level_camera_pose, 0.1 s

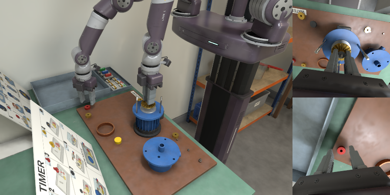R -256 581 801, 0 100 1, 95 0 -31, 44. L 25 471 670, -1 100 0, 54 0 -84, 21. Base. Camera 639, 2 57 82, 100 -3 0
R436645450500600501595500469044 L506618417499600500554500416021 B500500500

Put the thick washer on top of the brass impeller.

R436646450 L506618418499600500554500416031
